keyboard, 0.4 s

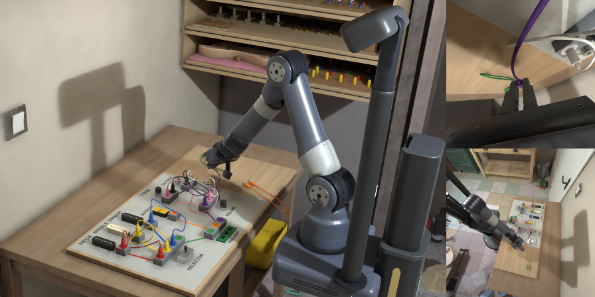R 11 962 1896, -33 71 63, -89 0 -46, 10. Base. Camera 1035, 2 43 90, 100 -5 0

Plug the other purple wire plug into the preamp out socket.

> r56 x10
